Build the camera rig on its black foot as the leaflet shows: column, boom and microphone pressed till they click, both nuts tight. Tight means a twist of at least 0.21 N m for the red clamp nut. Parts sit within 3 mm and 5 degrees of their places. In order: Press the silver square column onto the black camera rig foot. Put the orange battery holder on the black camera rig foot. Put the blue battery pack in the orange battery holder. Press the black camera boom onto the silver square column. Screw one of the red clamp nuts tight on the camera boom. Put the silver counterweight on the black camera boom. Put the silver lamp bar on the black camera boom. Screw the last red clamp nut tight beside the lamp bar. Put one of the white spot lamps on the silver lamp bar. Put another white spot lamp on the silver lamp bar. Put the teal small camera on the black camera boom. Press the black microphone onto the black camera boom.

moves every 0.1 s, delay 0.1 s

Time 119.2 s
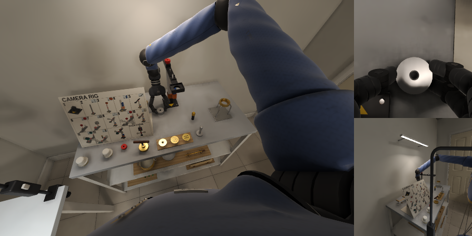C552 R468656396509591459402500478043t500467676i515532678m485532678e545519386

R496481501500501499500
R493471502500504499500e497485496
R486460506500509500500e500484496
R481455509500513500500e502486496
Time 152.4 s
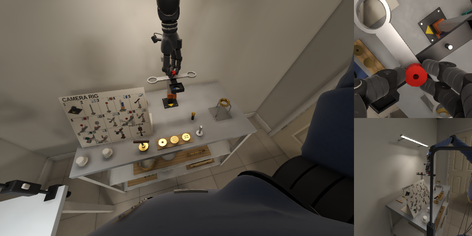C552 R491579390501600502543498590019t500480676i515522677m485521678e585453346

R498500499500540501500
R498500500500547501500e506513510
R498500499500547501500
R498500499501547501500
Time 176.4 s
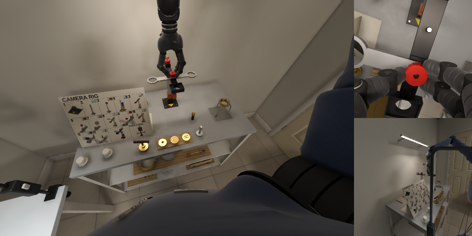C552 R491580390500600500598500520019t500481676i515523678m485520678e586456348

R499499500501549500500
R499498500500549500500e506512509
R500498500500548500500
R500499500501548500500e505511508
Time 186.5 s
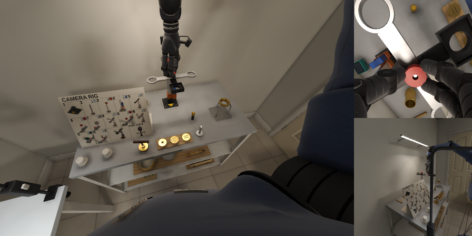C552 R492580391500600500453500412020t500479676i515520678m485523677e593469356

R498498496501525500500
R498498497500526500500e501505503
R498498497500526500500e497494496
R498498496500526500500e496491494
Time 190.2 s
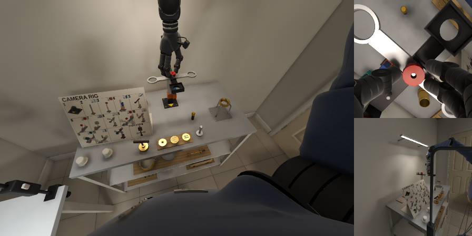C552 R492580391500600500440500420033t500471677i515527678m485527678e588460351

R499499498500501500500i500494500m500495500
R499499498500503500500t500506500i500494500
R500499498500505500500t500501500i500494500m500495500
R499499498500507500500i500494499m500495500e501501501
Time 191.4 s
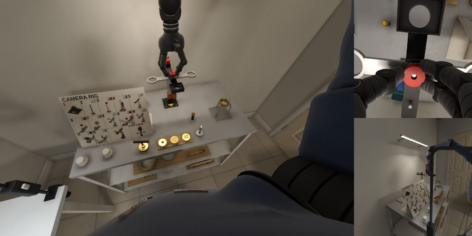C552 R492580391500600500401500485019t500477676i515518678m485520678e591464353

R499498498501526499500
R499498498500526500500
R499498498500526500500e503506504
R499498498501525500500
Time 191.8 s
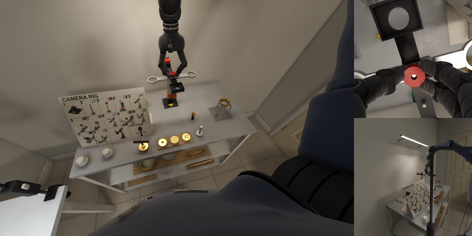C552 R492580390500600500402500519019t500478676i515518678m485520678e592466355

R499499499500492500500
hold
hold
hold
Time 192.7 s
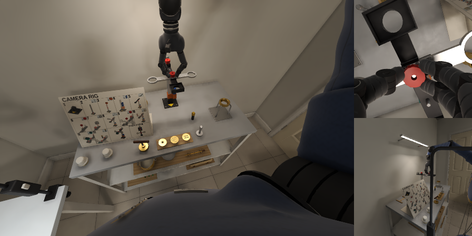C552 R492580390500600499405500531019t500478676i515517678m485520677e592468356

R499498498501512499500t500526489i500482493m500479492
hold
Rm500478491
hold
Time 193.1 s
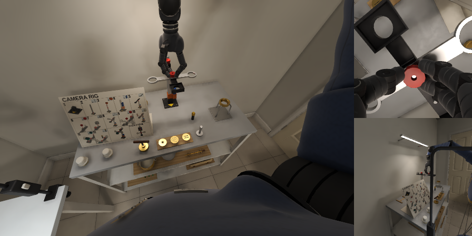C552 R492580390500600500408500540019t500478676i515517678m485521678e592468356

Rt500520492i500487495m500483494
R500499499500500500500t500507498i500495499m500494499
R500500499500499500500t500499500i500501500m500501500
Rt500498500i500502500m500502500
Rt500497499i500503499m500503499
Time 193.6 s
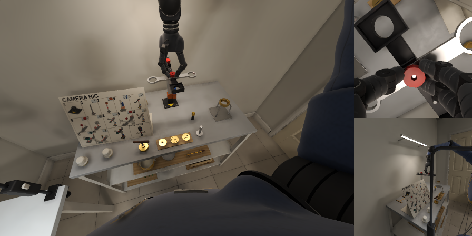C552 R492580390500600500408500539022t500476677i515519678m485523678e593468356

Rt500496500i500504500m500503500
Rt500493500i500512500m500508500
R499499499t500495500i500512500m500506500
Rt500497500m500503500
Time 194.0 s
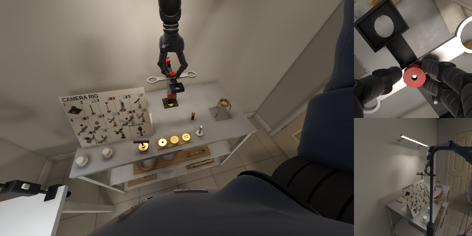C552 R492581390500600500408500539035t500470676i515526678m485528678e592468356

Rt500496500i500507500m500503500
R499495498t500488500i500511500m500511500
R498490498t500487500i500511500m500513500
R494482496500501500500
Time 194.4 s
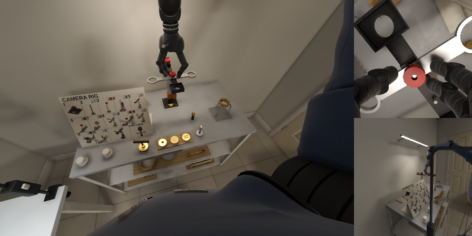C552 R492579390500600500408500539053t500461676i515538678m485536678e592467355

R488476493
R477479486e483489497
R466486479e474490500
R459495474500499499500e468494504
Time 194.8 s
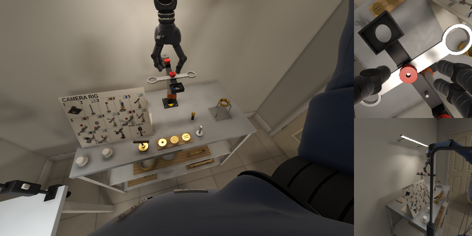C552 R485571386500600500408500540066t500455676i515543678m485543678e585462354

R457503472501497499500e466498507
R458510471502493500500e465500508
R460514470502489500500e464500507
R461517468503485500500e462501506
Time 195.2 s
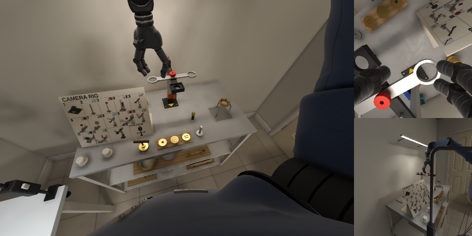C552 R467574375501600502406501533066t500455676i515544678m485543678e568460356

R462519468504482500500e461501504
R463521468504480500500
R465522469505480500500
R466525469505480501500
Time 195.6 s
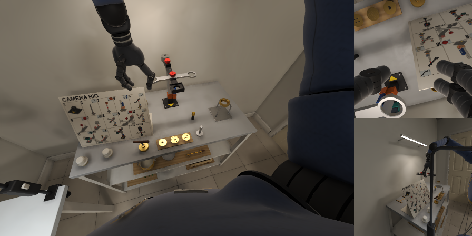C552 R451583362501600509400501506066t500455676i515544678m485543678e550460357

R467526469504480501500e462506502
R468527469504481501500e461506501
R469528469505481502500e462509502
R470530470505480503500e463513503
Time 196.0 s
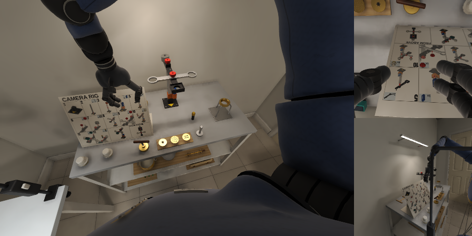C552 R437595349497599516403501477066t500455676i515544678m485543678e531463357

R471531471504480502500e464515502
R471532471504480503500e464517502
R472533471504480503500e465519503
R473533471504480504500e465521503
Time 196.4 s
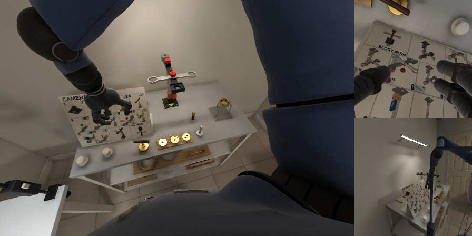C552 R424609336489597520414501449066t500455676i515544678m485543678e514469357

R473534473504481504500e466523503
R474535474503482504500e466526503
R473536474502484504500e467528503
R474535477502488503500
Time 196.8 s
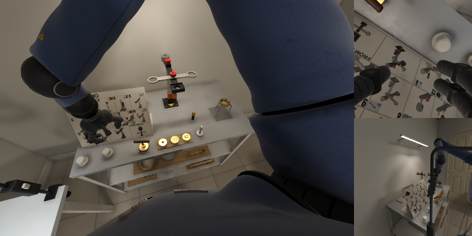C552 R412624325479596521432500427066t500455676i515544678m485543678e498479357

R476532480501492502500
R482524485
R488515490501499501500
R495506495
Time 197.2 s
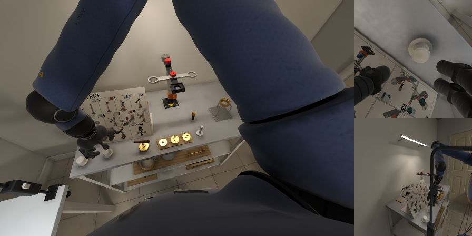C552 R403637317475595520439500421066t500455676i515544678m485543678e486488356

R499501498
hold
hold
hold
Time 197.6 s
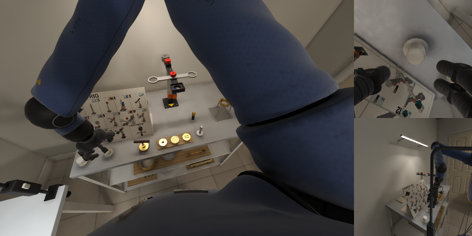C552 R402638317474595520439500421066t500455676i515544678m485543678e485489356

hold
R501499499
hold
hold
hold
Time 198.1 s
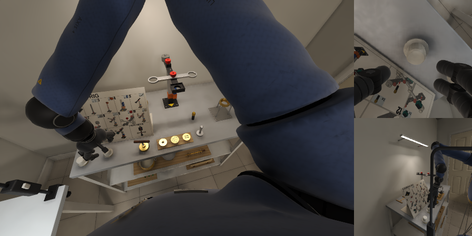C552 R402638317474595520439500421066t500455676i515544678m485543678e486489356

R499508498t500505500i500495500m500495500e497506502
R499518498e492515503
R499526498t500505500m500495500e494526511
R499527499t500505500i500496500m500495500e499541520
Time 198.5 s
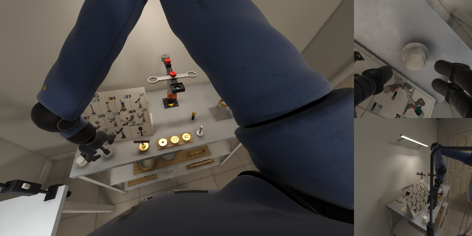C552 R402645317474595520439500420057t500460676i515539678m485539678e483495358

R500521499t500505500i500496500m500495500e501535517
R501511499500500500500t500505500i500496500m500495500e501517508
R500503498t500505500i500496500m500495500e501505503
Rt500505500i500496500m500495500e501502502
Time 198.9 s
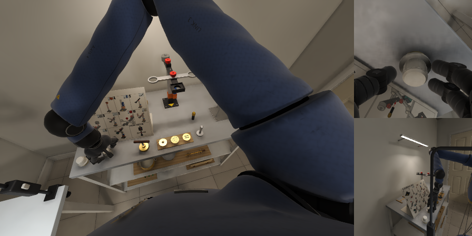C552 R402651316474595519439500420046t500466676i515535678m485533678e482504361

Rt500505500i500496500m500495500
Rt500504500i500496500m500495500
Rt500504500i500496500m500495500
Rt500504500i500496500m500495500
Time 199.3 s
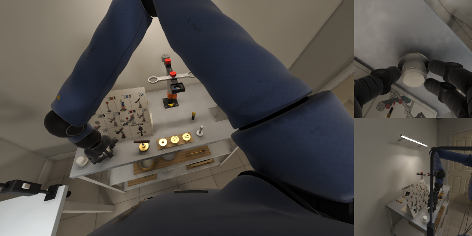C552 R402652316474595519439500420035t500471676i515530678m485527678e482505361

Rt500504500i500496500m500495500
Rt500504500i500496500m500495500
Rt500501500i500501500m500499500
Rt500510496i500493498m500493497
Rt500520492i500485495m500485494
Rt500526489i500480493m500479492
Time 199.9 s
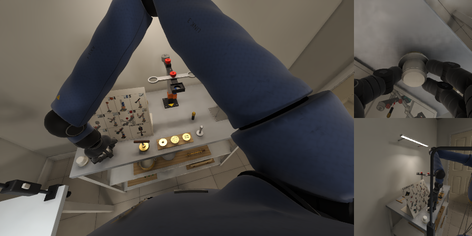C552 R402651316474595519439500420028t500475676i515527677m485524678e482505362

Ri500482494
Rm500478492
R500500499
hold
R500499499
R500497499
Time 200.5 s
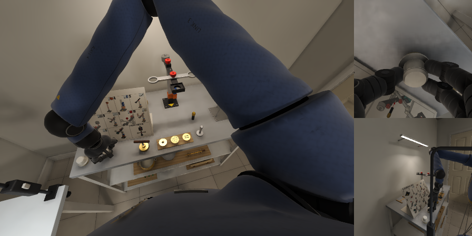C552 R402651316474595519439500420025t500477675i515525677m485524678e482505362

R501492500
R504483502
R509474505e520480504
R518466510e531473506
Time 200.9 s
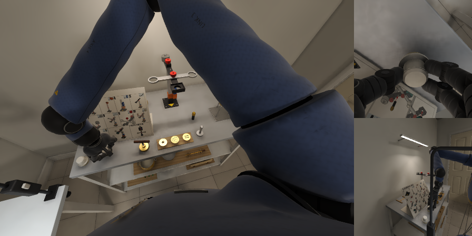C552 R404645318474595520439500420025t500477675i515525677m485524678e487499362

R525461515499501500500e541471508
R530460519499502500500e549471510
R532461519e552472509
R532462519499501499500e553473507
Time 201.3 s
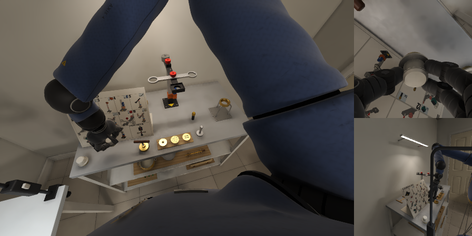C552 R416628325474595519438499421025t500477675i515525677m485524678e506486365

R532462520499502499500e555474504
R533462520
R534462519500501499500
R534463520500502499500
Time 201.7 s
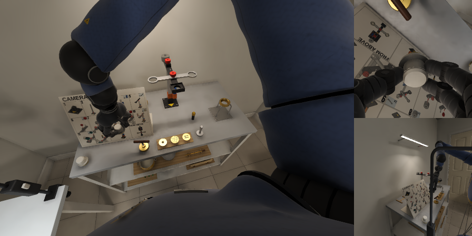C552 R433610335475595519436499423025t500477675i515525677m485524678e531475366

R534464520e559481496
R535465521499501499500e561483493
R535465521499502499500e562486491
R536466521e561490490
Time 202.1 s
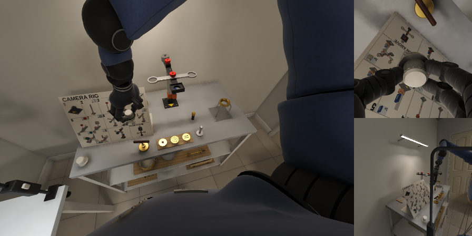C552 R446597344475595519435498424025t500477675i515525677m485524678e557467363

R537467522500501499500e561492488
R538468523500502499500e560494486
R538470523e559498485
R538471523499502499500e557500484
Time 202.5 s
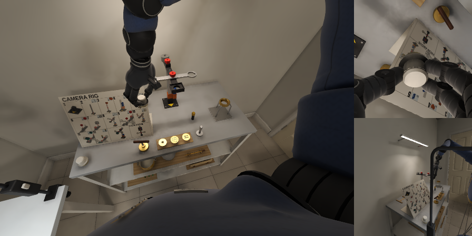C552 R465582355476595519433498425025t500477675i515525677m485524678e583464356

R539473525i500483495m500477491e555503483
R539474526e553505482
R540476526500502499500e550507482
R541479527e547510482
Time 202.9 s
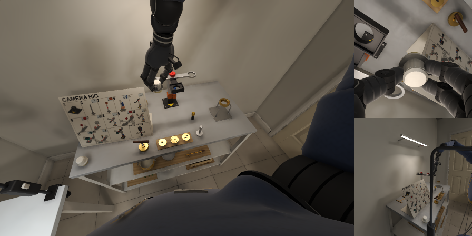C552 R481572365476595519432497427025t500477675i515525677m485524678e606466348

R540481529500502499500e544512483
R540485531e540513485
R538490533500502499500e535514488
R534497534e527516493
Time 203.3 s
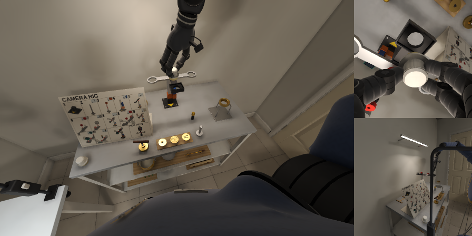C552 R501566381477595518430497428025t500477675i515525677m485524678e624471341

R528504533500501499500e520516497
R518508526500501499500
R509507517
R503503508501501499500
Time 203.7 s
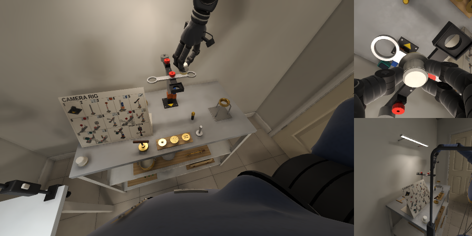C552 R508569390477596518430496429025t500477675i515525677m485524678e629476341

hold
hold
hold
hold
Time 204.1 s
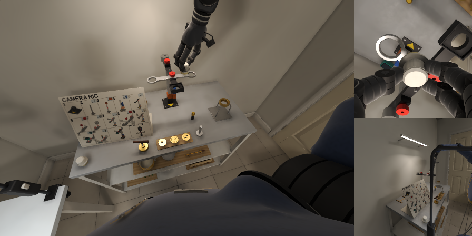C552 R508569391478596519429497429025t500477675i515525677m485524678e629476341

hold
R498499498
hold
hold
R499498499
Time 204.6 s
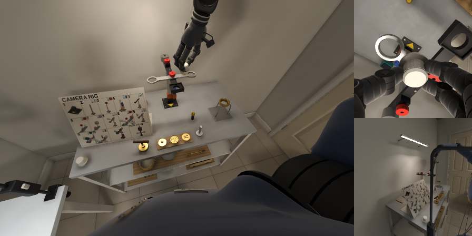C552 R508569391478596519429497429025t500477675i515525677m485524678e629476341

hold
R501499500
R506500503499500500500
R513501507497500500500
R518502511496501500500
R518503512497501500500e512510497
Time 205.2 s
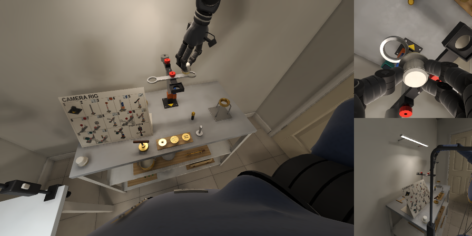C552 R513570394478596515429494430025t500477675i515525677m485524678e632479341

R516505510498500500500e510508497
R510505505498500500500
R503505501
R500504500
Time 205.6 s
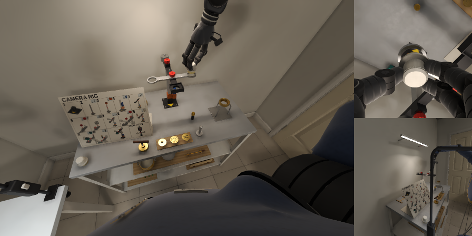C552 R518573397477597512429492430025t500477675i515525677m485524678e635482340

hold
R499498498
hold
hold
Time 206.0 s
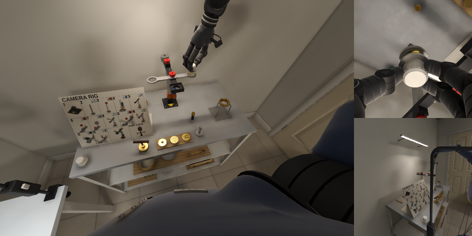C552 R518574397477597512429492430025t500477675i515525677m485524678e635482340

hold
R499499499
R499501499
R499503499
R499504498
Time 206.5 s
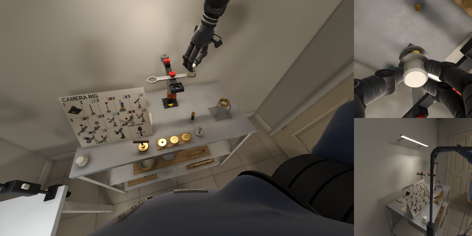C552 R518574398477597512429492430025t500477675i515525677m485524678e635482341

R499504498
R499504498
R499505498
R499505499
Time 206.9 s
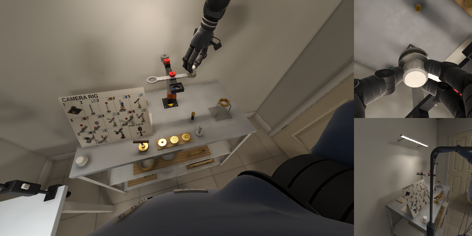C552 R518577397477597512429492430025t500477675i515525677m485523678e635484341

R500504499
R500504498
R499504498
R499505498
